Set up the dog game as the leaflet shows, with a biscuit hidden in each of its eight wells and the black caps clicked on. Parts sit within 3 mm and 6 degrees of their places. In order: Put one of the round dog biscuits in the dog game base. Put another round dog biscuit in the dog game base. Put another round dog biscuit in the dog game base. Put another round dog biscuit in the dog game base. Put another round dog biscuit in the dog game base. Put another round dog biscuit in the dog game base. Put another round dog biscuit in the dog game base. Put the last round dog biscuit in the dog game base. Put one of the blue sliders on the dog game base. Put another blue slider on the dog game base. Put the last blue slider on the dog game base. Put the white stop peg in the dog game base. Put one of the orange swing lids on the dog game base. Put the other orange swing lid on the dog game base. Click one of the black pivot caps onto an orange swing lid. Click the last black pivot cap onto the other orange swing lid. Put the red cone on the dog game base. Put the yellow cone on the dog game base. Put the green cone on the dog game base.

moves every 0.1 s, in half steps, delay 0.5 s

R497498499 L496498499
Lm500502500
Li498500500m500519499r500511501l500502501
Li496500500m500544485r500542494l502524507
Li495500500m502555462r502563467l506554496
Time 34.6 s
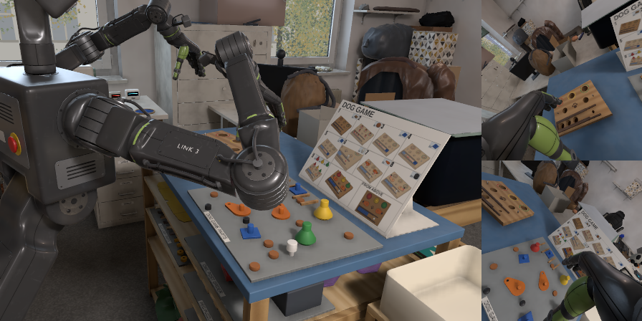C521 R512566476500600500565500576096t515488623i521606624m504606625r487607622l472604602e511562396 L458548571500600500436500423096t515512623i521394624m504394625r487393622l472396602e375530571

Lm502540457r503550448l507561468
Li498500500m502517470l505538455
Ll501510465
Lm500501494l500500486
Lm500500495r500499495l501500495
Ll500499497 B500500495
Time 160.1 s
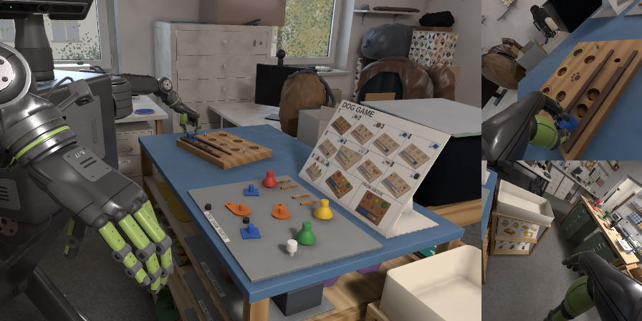C521 R469566342500600500597500475096t515488623i521606624m504606625r487607622l472604602e399563307 L451617624500600500406500466008t516465624i524443625m506442625r490457556l478458551e381557561

Lt500503500i500497500m500497500
Lt500505500i500495500m500495500
Lt500508500i500493499m500493500r500502504l500501501
Lt500509500i499495499r500501503l501502505
Lt500509501r500502507l500501504
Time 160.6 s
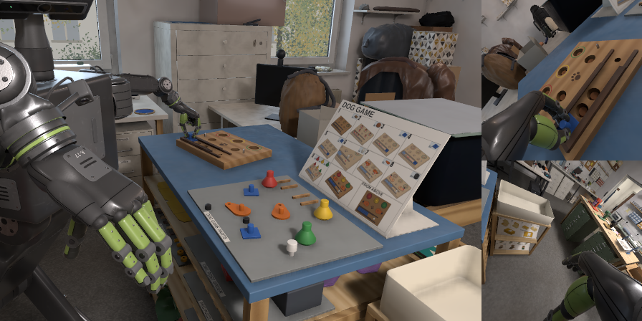C521 R469566342500600500597500475096t515488623i521606624m504606625r487607622l472604602e399563307 L451617624500600500406500466009t515466625i524442626m506441626r490457556l478458551e381557561

L501496497t500507500m500497500l500501503
L504484492500502500500r500500504l500500502
L509470481500506500500t500499500m500499500r500500502
L520472450500514500500t500496500m500501500r500500502l500500502
L529482420500524500500
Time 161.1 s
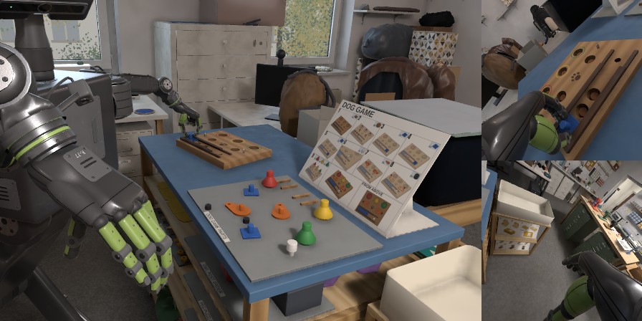C521 R469566342500600500597500475096t515488623i521606624m504606625r487607622l472604602e399563307 L451617624500600500406500466024t515474624i524434625m506434625r490459560l479460555e381557561

L535490403500528500500l500500502
L536496401500530500500r500500501l501500501
L538500400500530500500l501500501
L538500400498530501500
L536500401498530501500
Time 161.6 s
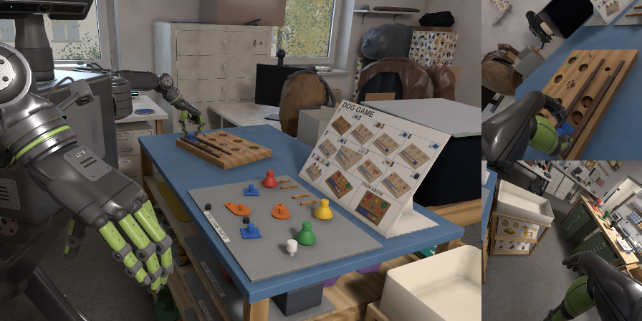C521 R469566342500600500597500475096t515488623i521606624m504606625r487607622l472604602e399563307 L455612614500600500403500476025t515474624i523434625m506433625r490459565l478460558e377554560

L536498401500532500500
L538498400500532500500
L538498402498530501500
L536500403498528501500
L536500401498530501500
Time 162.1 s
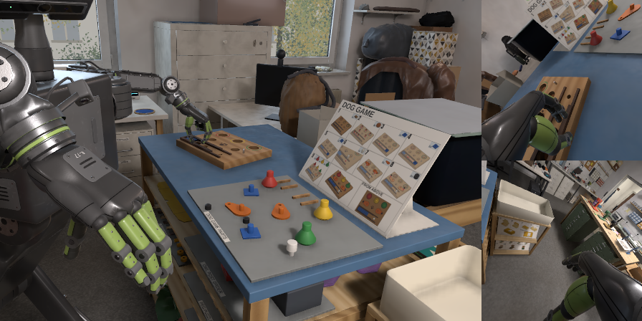C521 R469566342500600500597500475096t515488623i521606624m504606625r487607622l472604602e399563307 L464612587500600500400500504024t515473624i523434625m506434625r490459566l479461559e375553558

L536500401500530500500
L538498402500530500500
L536498403498530501500e552504526
L536500401497530499500e562506524
L536500401499530498500e567502525
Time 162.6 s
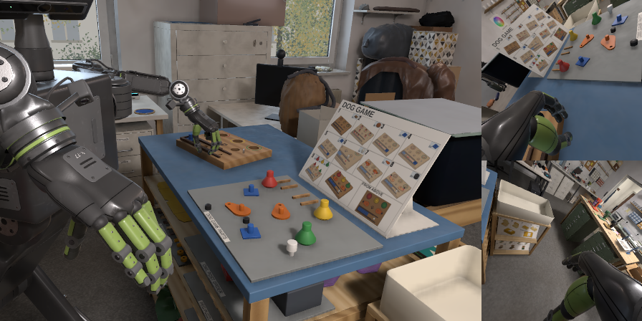C521 R469566342500600500597500475096t515488623i521606624m504606625r487607622l472604602e399563307 L473612563500600500405500530024t515473624i523434625m506434625r490459566l479460559e378551560

L536498403500530500500e583504524
L536498403500530500500e591506522
L536500401500530500500
L536500401498530501500
L535498403498530501500
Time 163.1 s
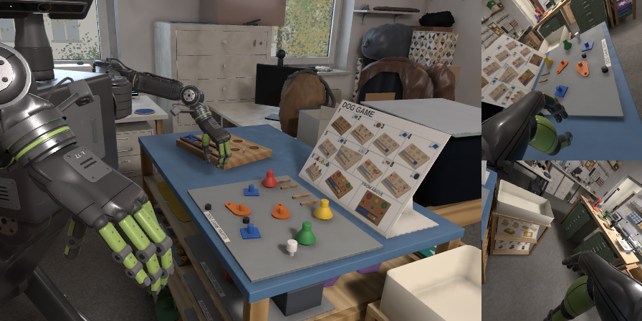C521 R469566342500600500597500475096t515488623i521606624m504606625r487607622l472604602e398563307 L485612533500600500419500559024t515473624i523434625m506434625r490459566l479460559e396550568

L535498403499528498500
L535498403499528498500
L534498401500530500500
L534498401500530500500
L536498401499530498500
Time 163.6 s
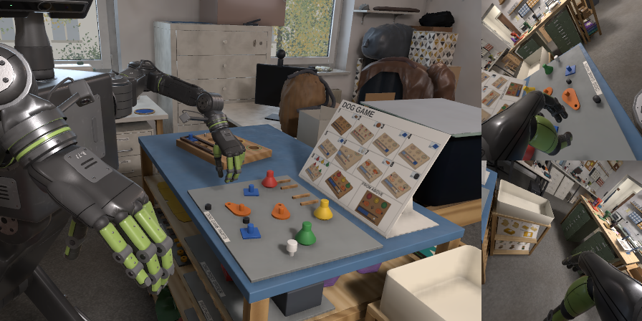C521 R469566342500600500597500475096t515488623i521606624m504606625r487607622l472604602e398562307 L495612505499600500439499579024t515473624i523434625m506434625r490459566l479460559e424552572

L535498403499530498500
L531498411498528501500
L527500420497524499500e579502439
L516508445499516498500
L508512472499508498500
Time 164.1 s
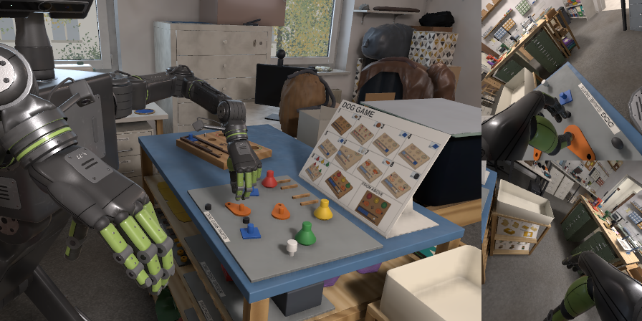C521 R470566341500600500597500475096t515488623i521606624m504606625r487607622l472604602e398562307 L505612478500600501464499593024t515473624i523434625m506434625r490459566l479460559e457554562

L501508491
hold
hold
hold
L498498501500502500500
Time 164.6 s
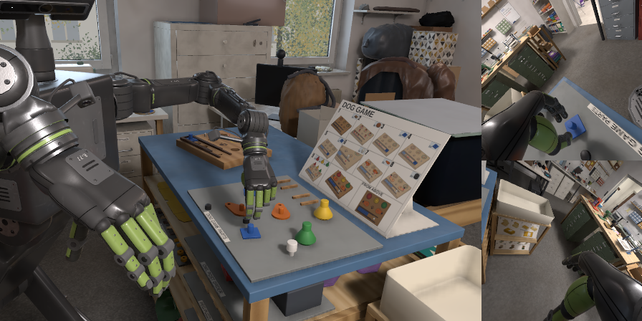C521 R470567341500600500597500475096t515488623i521606624m504606625r487607622l472604602e399563307 L512614460500600501482499598024t515473624i523434625m506434625r490459566l479460559e475556549

hold
L500504500
L501514497
L501524496
L501530496
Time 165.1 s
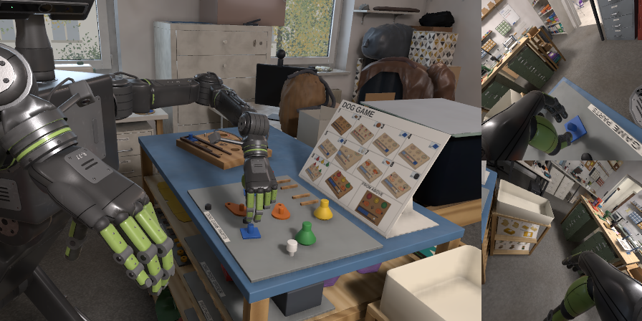C521 R470566341500600500597500475096t515488623i521606624m504606625r487607622l472604602e399563307 L512614460500600500482500598024t515473624i523434625m506434625r490459566l479460559e475556549

L499528498
L497520499
L498510501
L498502501
hold
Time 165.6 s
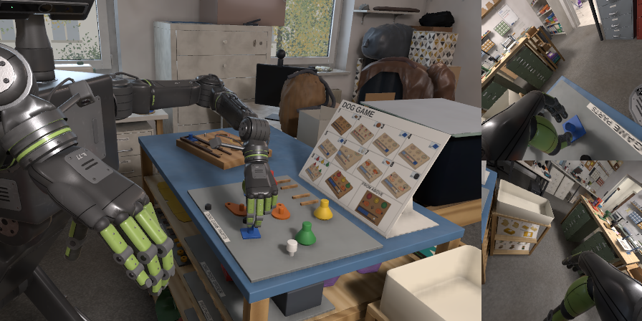C521 R470566341500600500597500475096t515488623i521606624m504606625r487607622l472604602e399563307 L512619459500600500483500599024t515473624i523434625m506434625r490459566l479460559e476558548

hold
Lt500496500i500503500m500505500
hold
Lt500496500i500503500m500505500
Lt500496500i500503500m500505500
Li500503500m500505500
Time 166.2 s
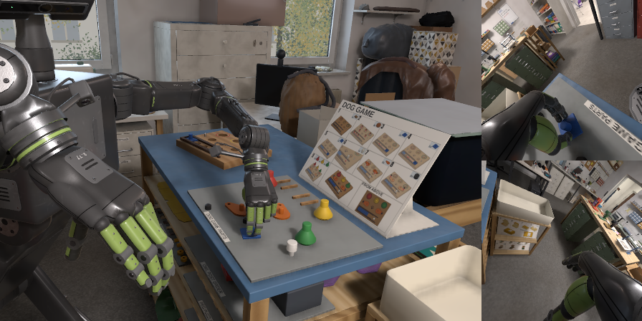C521 R470566341500600500597500475096t515488623i521606624m504606625r487607622l472604602e399563307 L512623458500600500483500599024t515473624i523434625m506434625r490459566l479460559e477559547

Lt499496500i500504500m500505500
Lt499496500i500504500m500505500
Lt500501500i500504500m500501500
Lt500497499i500500499m500502499
Lt501491497i499501499m500503498r500500498l500500498
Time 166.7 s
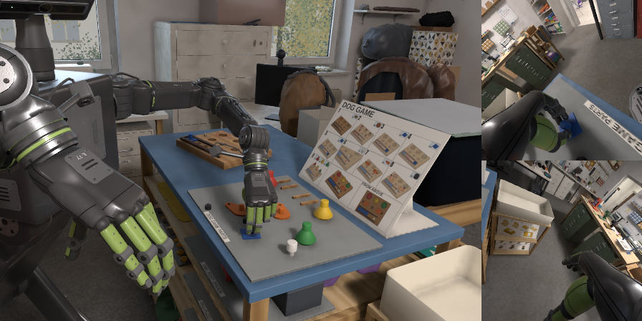C521 R470566341500600500597500475096t515488623i521606624m504606625r487607622l472604602e399563307 L512623458500600500483500599012t516467624i523439625m506442625r490459566l479460559e477559547

Lt501488497i499502499m500504498r500500497
Lt501490497i499504499l501500497
Lm499505498r500500497
Lr500500497l501500498
Ll500500498
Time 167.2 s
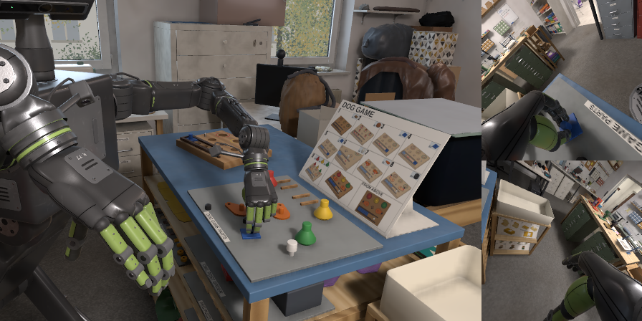C521 R470566341500600500597500475096t515488623i521606624m504606625r487607622l472604602e399563307 L512622458500600500483500599009t515467624i524441625m507444626r490459566l479460559e477559547

Lr500500497l500500498
hold
Lt500492498i499505499r500500497l500499498
hold
L497498503
Lt500491497r499499498l500499498
hold
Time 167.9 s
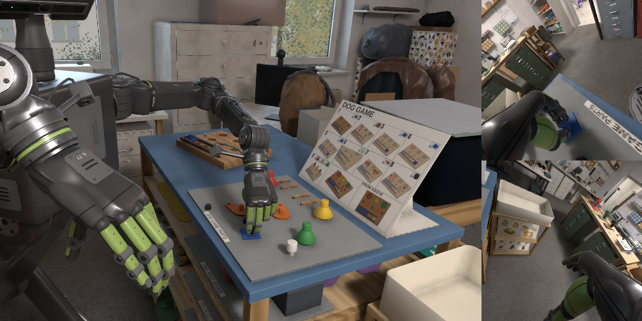C521 R470566341500600500597500475096t515488623i521606624m504606625r487607622l472604602e399563307 L512623458500600500483500599008t516465624i523440625m506445625r491460560l479460554e477559547

hold
L498480501r500498499
L497460505500498500500
L494448529500486500500
L490448555500476500500
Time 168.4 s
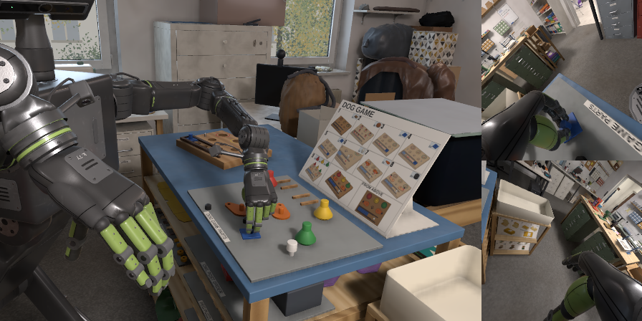C521 R470566341500600500597500475096t515488623i521606624m504606625r487607622l472604602e399563307 L512622459500600500483500599008t515465624i523441625m506445625r490459557l478459551e476559548

L486466569500468500500
L486488576500464500500
L487498578500464500500
L487500578500464500500
L486498576500464500500
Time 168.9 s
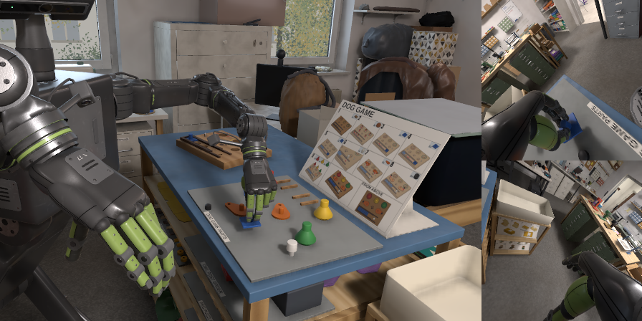C521 R470567341500600500597500475096t515488623i521606624m504606625r487607622l472604602e399563307 L511613465500600500474500596007t515465624i523440626m506445625r490457556l478459551e470555553

L486498576500466500500
L486500576501466502500
L489500577503464501500
L489498577502464499500
L486498576500464500500e426498513
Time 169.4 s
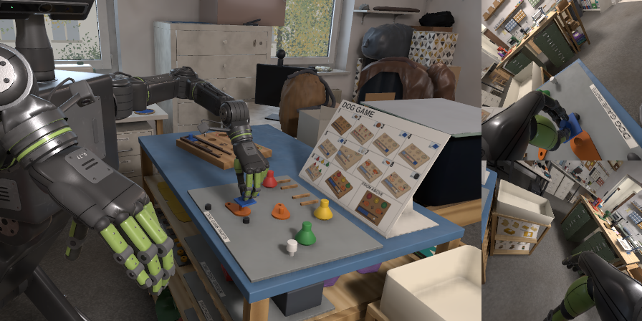C521 R470566341500600500597500475096t515488623i521606624m504606625r487607622l472604602e399563307 L507611486500600499442501582007t515465624i523440626m506445625r490457556l478459551e450554566

Re498496501 L486498576500464500500e429502508
L488498575502464499500
L488498575500464500500
L487500578501464502500t499492498i499506498
L489498577502464499500
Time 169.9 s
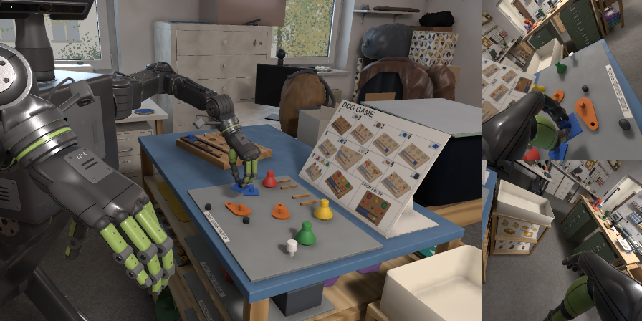C521 R470566342500600500597500475096t515488623i521606624m504606625r487607622l472604602e399563307 L504611507500600500418500558007t515465624i523440626m506445625r490457556l478459551e429552571

L488500575502464499500
L488500575500464500500e454504494
L489498577501464502500e458506494
L489498577501464502500
L488498575500464500500
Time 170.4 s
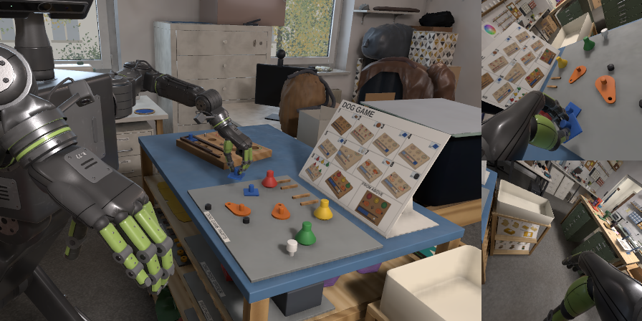C521 R469566342500600500597500475096t515488623i521606624m504606625r487607622l472604602e398563307 L500611528500600500404500526008t514466624i523441625m506445625r490457556l478459551e412551571

L488498575502464499500
L490498574502464499500e475504495
L490498574500464500500e482508495
L488500575500464500500e486504496
L489500571501466502500e491502499
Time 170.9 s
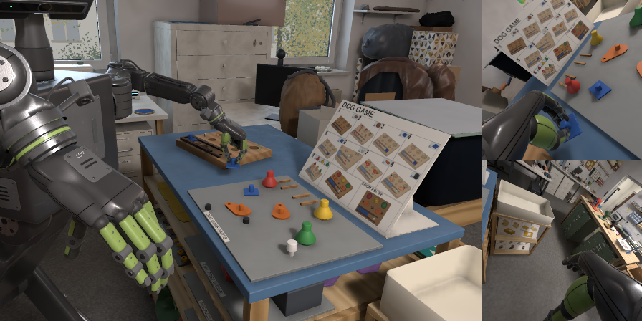C521 R469566342500600500597500475096t515488623i521606624m504606625r487607622l472604602e398563307 L497611549500600499400500492008t514466624i523441625m506445625r490457556l478459551e401551569

L490502562503470501500t501491497m500503498
L494508542502480499500
L497514524500490500500
L499508509500496500500
hold
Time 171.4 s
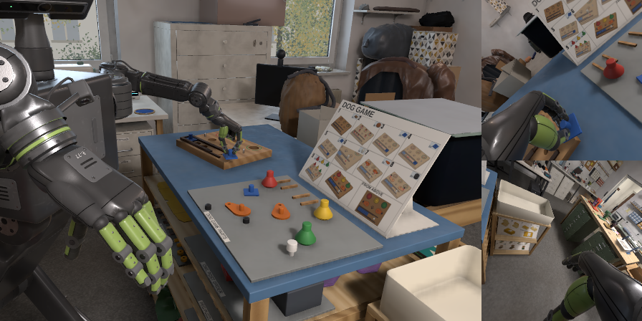C521 R469566342500600500597500475096t515488623i521606624m504606625r487607622l472604602e398563307 L493612570500600499409500459008t514466624i523441625m506445625r490457556l478459551e396552568

hold
hold
hold
L503498497
hold
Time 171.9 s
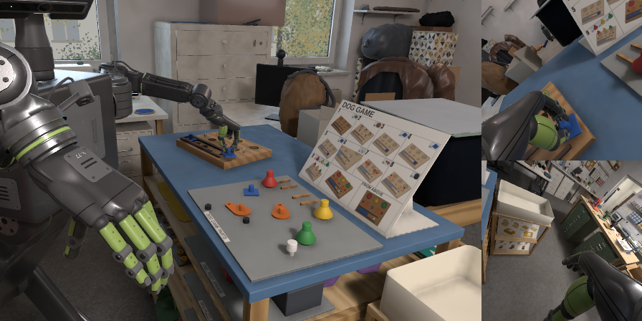C521 R469566342500600500597500475096t515488623i521606624m504606625r487607622l472604602e398563307 L492614576500600500413500450007t514465624i523441625m506444625r490457556l478459551e396553568

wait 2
L502504499500494500500
L502508499500490500500t502492498
L502510499500492500500
L501510497
L497506497502496499500t501493498m500502499
L494500495502494499500t501494499i500504499m500501500r500500501l500500501
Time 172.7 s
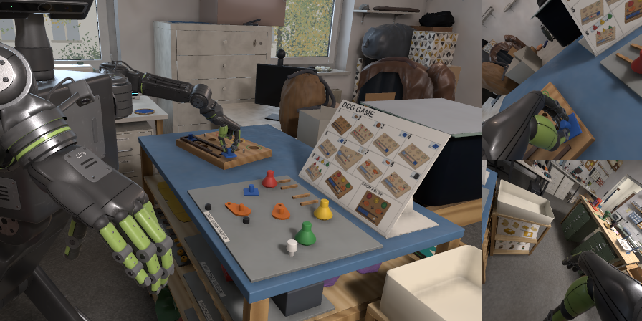C521 R469566342500600500597500475096t515488623i521606624m504606625r487607622l472604602e398563307 L492614576500600500414500449007t514465624i523441625m506444625r490457556l478459551e396553568

L496498499500492500500
L497498503500490500500
L496500508500486500500i499504498m500503499
L495500512500486500500
L492500515500486500500
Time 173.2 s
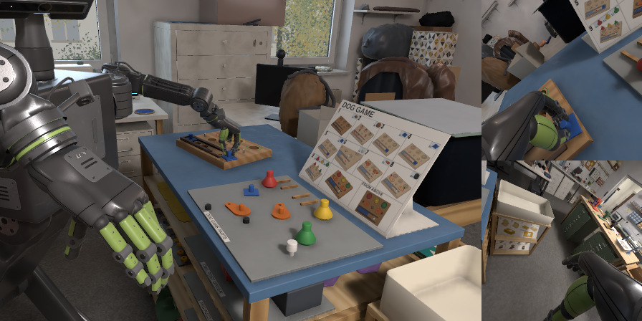C521 R469566342500600500597500475096t515488623i521606624m504606625r487607622l472604602e398563307 L492617576500600500417500444008t515466624i523441625m506444625r490457556l478459551e397553568

L487502519501488502500
L492502513e493510498
L497500503500498500500e497510499
hold
L500500500
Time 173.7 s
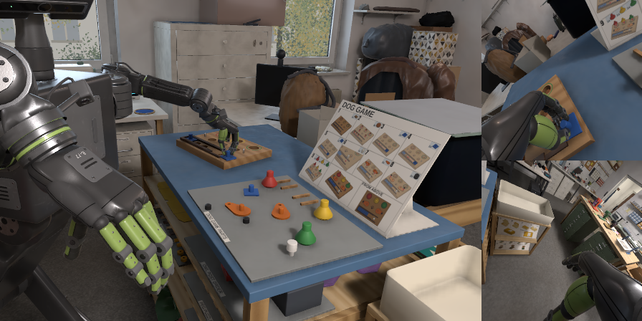C521 R469566342500600500597500475096t515488623i521606624m504606625r487607622l472604602e398563307 L491617578501600500424501435008t515466625i524441625m506444626r490457557l478459552e397554568

L499500503t501493497i499505498
L492500509500502500500t501494498i499504499m500501499
L485498519500504500500
L472498532
L461498544
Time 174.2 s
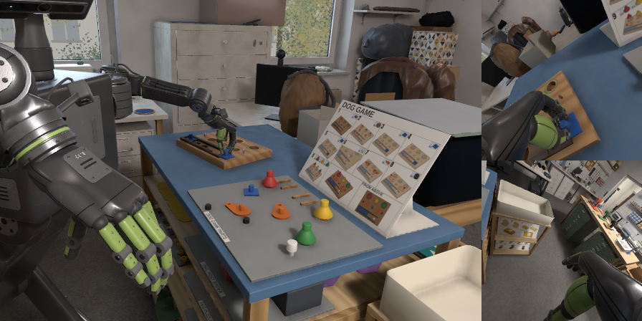C521 R469566342500600500597500475096t515488623i521606624m504606625r487607622l472604602e398563307 L490617580500600500427500432008t515466625i524441625m506444625r490457557l478459552e396555568

L452498555
L446500563
L441500567e463494482
L441498567e467494483
L445498565t500493498i499505498m500504498e470496484
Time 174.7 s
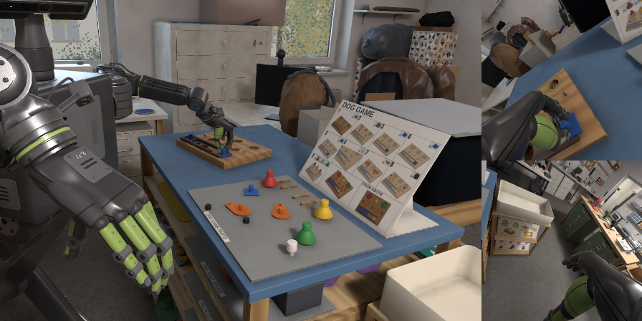C521 R469566342500600500597500475096t515488623i521606624m504606625r487607622l472604602e398563307 L485617586500600500426500433008t515466624i524441625m506444625r490457557l478459552e390553566

L446498563t500494498
L455498552t501493498
L465498541t501492498m500503499r500500499
L475498529t501491497i499506498l500500499
L485498517
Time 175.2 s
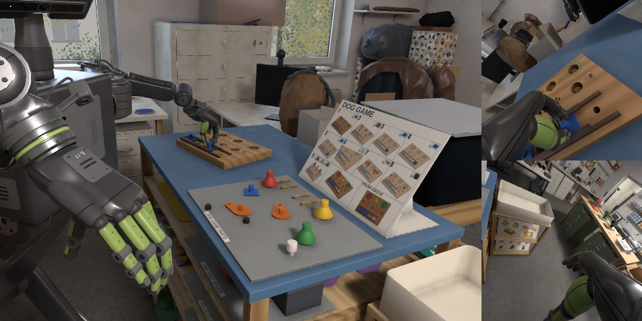C521 R469566342500600500597500475096t515488623i521606624m504606625r487607622l472604602e398563307 L469617603500600500426500433008t515466624i524441625m506444625r490457557l478459552e381551562

L494498506
hold
Lt501495499i499504499m500502499
Lr500500501l501500501
L502498499t501496499i499503499
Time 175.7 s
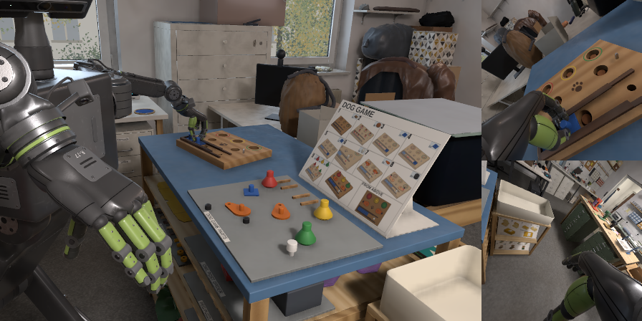C521 R469566342500600500597500475096t515488623i521606624m504606625r487607622l472604602e398562307 L459617615500600500426500433007t515466624i523441625m506445625r490457556l478459551e379551560

Lt500498500i500501500m500501500r499500500l500500501
Lt500501500i500499500m500499500r500500499l499500499
Lt500503500i500497500m500497500
Lt500505500i500495500m500495500l500500499
Lt500507500i500494500m500489500r500501504l501502502
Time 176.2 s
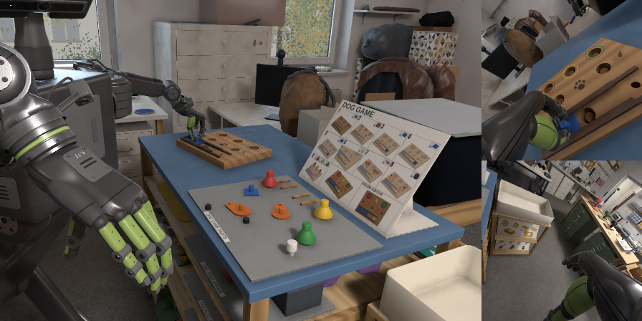C521 R469566342500600500597500475096t515488623i521606624m504606625r487607622l472604602e398562307 L458617616500600500426500433008t515466624i524441625m506445625r490458556l478459551e378551560

Lt499508500i500496500m500492500l501502506
Lt499509501i500495501r500502507l501501504
L501496496t499510501i501494501r500501505l501500502
L503484491t500507501r500501504l500500503
L513470481500502500500t500501500l500500503
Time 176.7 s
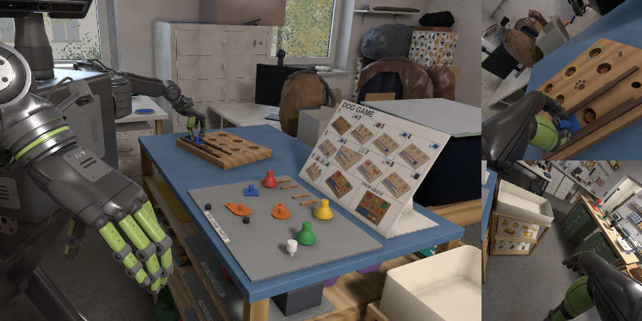C521 R469566342500600500597500475096t515488623i521606624m504606625r487607622l472604602e398562307 L458617616500600500426500433013t515467624i523438625m506441625r490458556l477459551e378551560

L528472449500504500500t501497500i500502500r500500502
L543482417500506500500t500496500l501500502
L550492405500508500500t500497500m500499500e500496500
L553496402500510500500e513504507
L555498401500508500500e518504511
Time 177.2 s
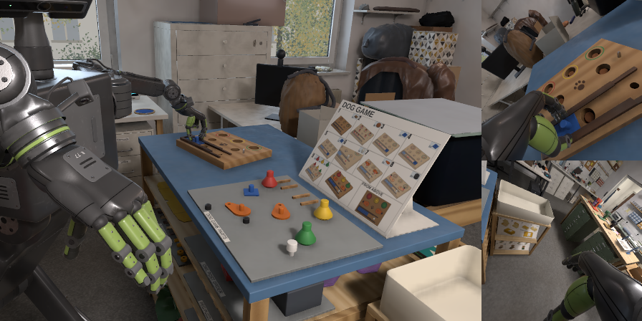C521 R469566342500600500597500475096t515488623i521606624m504606625r487607622l472604602e398562307 L459615615500600500426500433030t514477624i524431625m506434625r490460564l478461557e378549560

L553500402498508501500e526506515
L553500402498510501500e533512519
L553498402500510500500
L554498404500508500500
L553500402498508501500
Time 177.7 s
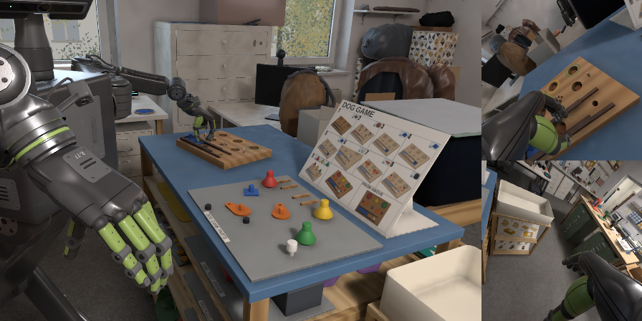C521 R469566342500600500597500475096t515488623i521606624m504606625r487607622l472604602e399563307 L471612592500600501421501439025t515473624i524433625m506433625r490460566l479461559e380548561

L553500402500508500500e574514527
L553500402500508500500e586516526
L551500402500510500500e596510520
L552498404500510500500e605506515
L551498402500508500500
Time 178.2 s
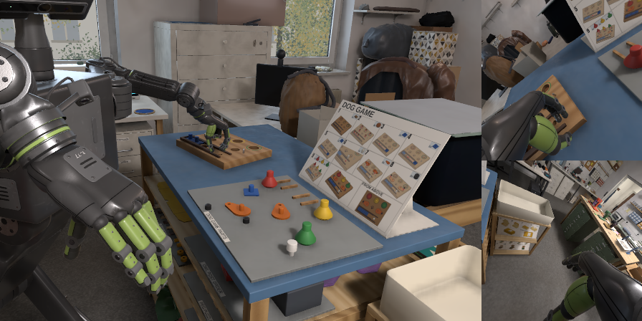C521 R469566342500600500597500475096t515488623i521606624m504606625r487607622l472604602e399563307 L485612565500600500417500445025t515473624i524433625m506433625r490460566l479461559e393550567

L551498402500508500500
L548500407500508500500
L543502417500508500500
L530510442
L516514470500502500500
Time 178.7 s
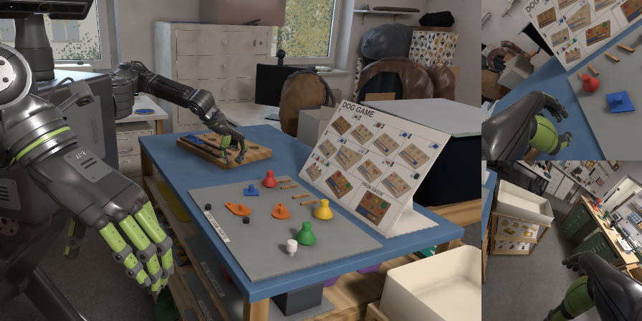C521 R469566342500600500597500475096t515488623i521606624m504606625r487607622l472604602e399563307 L500612538501600500412501452025t515473624i524433625m506433625r490460566l479461559e420553572

L505510488498502501500
hold
hold
hold
hold
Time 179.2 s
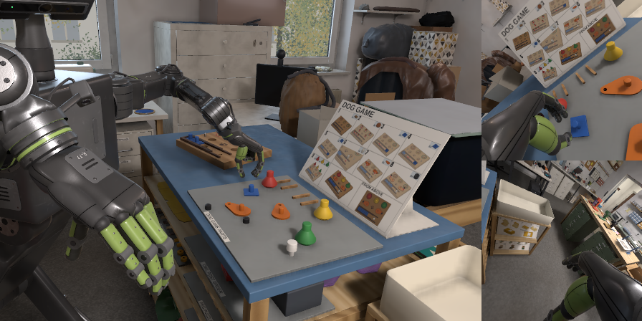C521 R470566341500600500597500475096t515488623i521606624m504606625r487607622l472604602e399563307 L511613518500600500410500457025t515473624i524433625m506433625r490460566l479461559e444554568

hold
L498498501
hold
hold
L498498501
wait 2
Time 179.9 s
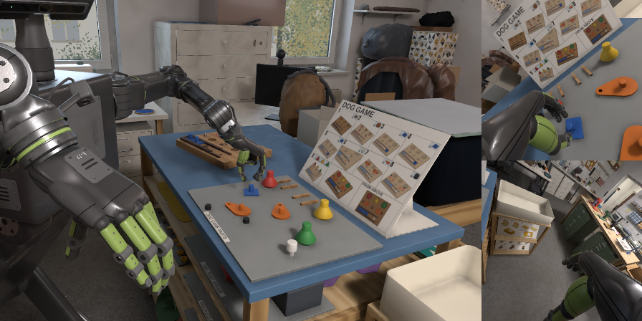C521 R470566341500600500597500475096t515488623i521606624m504606625r487607622l472604602e399563307 L511614517500600500409500458025t515473624i524433625m506433625r490460566l479461559e444554568

L503508501
L503520503
L503528503
L503530501
L503524501
L500516500
L498508501
hold
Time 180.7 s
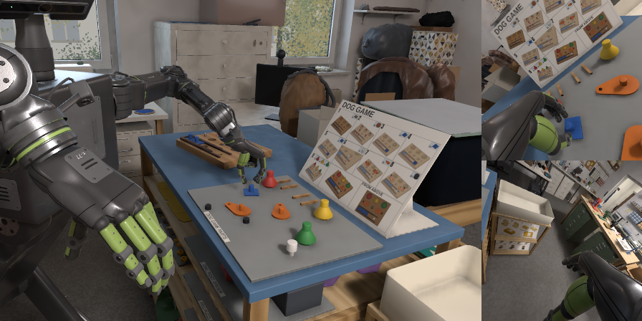C521 R470566341500600500597500475096t515488623i521606624m504606625r487607622l472604602e399563307 L512618517500600500409500458025t515473624i524433625m506433625r490460566l479461559e445554568

hold
Lt500496500i500505500m500504500
hold
Lt500496500i500506500m500504500
Lt500496500i500506500m500504500
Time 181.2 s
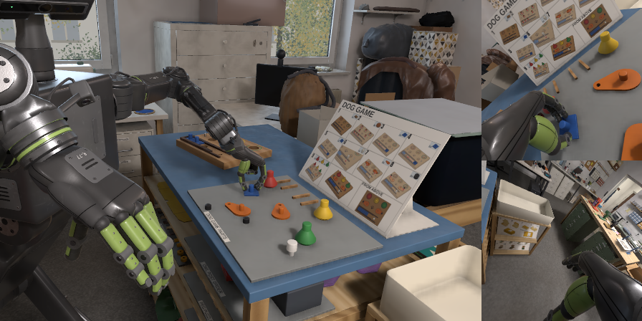C521 R470566341500600500597500475096t515488623i521606624m504606625r487607622l472604602e399563307 L512622518500600500409500458025t515473624i524433625m506433625r490460566l479461559e446555567

Li500506500m500504500
Lt500496500i500506500m500504500
Lt500501500i500503499m500504500
Li499500499m500505500
Lt501496499i499503499m500500499
Lt501490498i499505499m500500499r500500498l500500499
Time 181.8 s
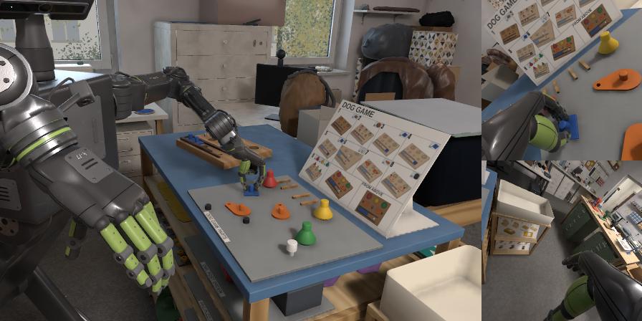C521 R470566341500600500597500475096t515488623i521606624m504606625r487607622l472604602e399563307 L512622518500600500409500458012t515468624i524442626m506440625r490460566l479461559e446555567

Lr500500497l500500497
Lm500502499
Lt501493498m500503499r500500497l501500498
Lr500500497l501499498
Ll500499498
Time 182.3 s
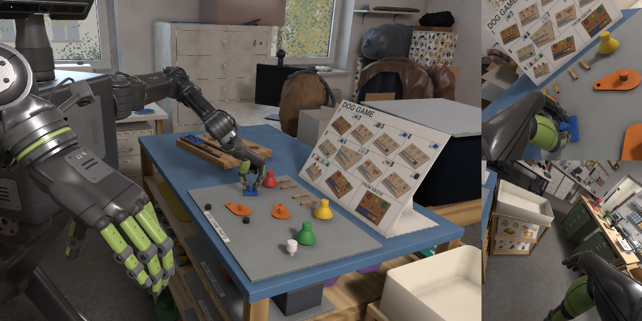C521 R470566341500600500597500475096t515488623i521606624m504606625r487607622l472604602e399563307 L512622518500600500409500458009t515467624i524444626m506442625r490460565l479461559e446555567

L500496500r500500497l500500498
L500482500t501492498l500500498
L497464505502502499500r500499498l500499498
L489450526502510499500m500504498r499499498l500499498
L481448552500520500500i498505498
L473464575498528501500r500499499l500499499e384494524
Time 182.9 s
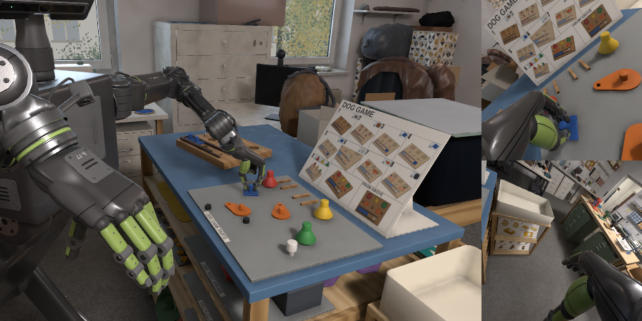C521 R470566341500600500597500475096t515488623i521606624m504606625r487607622l472604602e399563307 L512622518500600500409500458008t515466624i524444626m506442625r491460560l479460555e446555567

L469484589498532501500r500499499l500499499e376498514
L467496596500534500500t502491497e384498503
L469500596500534500500t502490497i499506498r500499499e401490493
L471500593500534500500e421486489
L471498593500534500500r500499499e436488489
